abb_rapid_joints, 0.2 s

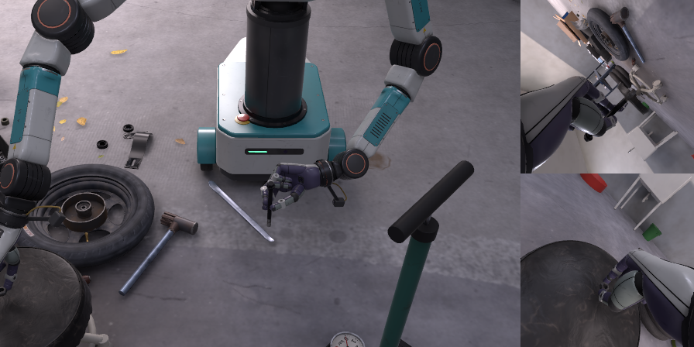R joints 71 53 -76 50 35 -25 71, 673 -564 261, 5 -4 -100, 82 -58 7, 0, tips 15 37 121, 16 64 122, 7 33 70, -7 29 64, -17 31 57. L joints 22 26 -46 81 141 -37 128, 440 -33 259, 82 -57 -2, 57 81 14, 5, tips 16 -37 122, 23 -59 122, 7 -56 123, -8 -29 64, -17 -31 56. Torso joints 10. Camera 1444 -141 1216, -76 6 -65, 5 100 4
T_ROB_R: MoveAbsJ [70.6,53.2,-75.9,49.7,34.7,-25.2,70.6], vmax, fine, tool0;
T_ROB_R: g_MoveTo 0.0;
T_ROB_R: Set_thumb [15.4,36.8,121.0];
T_ROB_R: Set_index [16.2,64.3,122.3];
T_ROB_R: Set_middle [6.9,32.6,69.9];
T_ROB_R: Set_ring [-7.5,28.8,64.0];
T_ROB_R: Set_little [-17.0,31.2,56.5];
T_ROB_L: MoveAbsJ [21.6,25.8,-45.9,81.5,141.4,-37.3,128.0], vmax, fine, tool0;
T_ROB_L: g_MoveTo 5.3;
T_ROB_L: Set_thumb [15.7,-36.8,122.4];
T_ROB_L: Set_index [23.0,-58.6,122.1];
T_ROB_L: Set_middle [6.9,-55.6,123.2];
T_ROB_L: Set_ring [-8.1,-28.5,64.3];
T_ROB_L: Set_little [-16.8,-30.5,56.5];
Set_torso [10.4];

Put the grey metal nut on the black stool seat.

T_ROB_R: MoveAbsJ [70.2,50.9,-75.9,45.5,34.9,-23.2,69.8], vmax, fine, tool0;
T_ROB_R: Set_thumb [16.1,44.8,118.1];
T_ROB_R: Set_index [17.1,56.7,120.8];
T_ROB_R: Set_middle [6.9,32.2,70.3];
T_ROB_R: Set_ring [-7.7,28.5,63.4];
T_ROB_R: Set_little [-16.6,31.3,57.1];
T_ROB_L: MoveAbsJ [21.6,25.8,-45.9,81.4,141.5,-37.3,127.9], vmax, fine, tool0;
T_ROB_L: g_MoveTo 0.0;
T_ROB_L: Set_thumb [15.7,-48.5,118.3];
T_ROB_L: Set_index [22.5,-55.6,121.0];
T_ROB_L: Set_middle [5.6,-48.7,120.1];
T_ROB_L: Set_ring [-8.2,-28.8,63.0];
T_ROB_L: Set_little [-15.8,-30.5,57.8];
